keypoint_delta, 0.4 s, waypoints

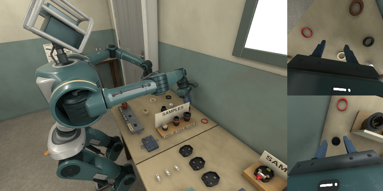R 251 536 730, 29 94 -19, -57 1 -82, 52. L 13 533 950, 7 99 15, 88 1 -48, 60. Base. Camera 598, -4 53 85, 100 8 0

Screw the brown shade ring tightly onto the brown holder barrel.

R500500500 L589521572507496533496497510 B500500500
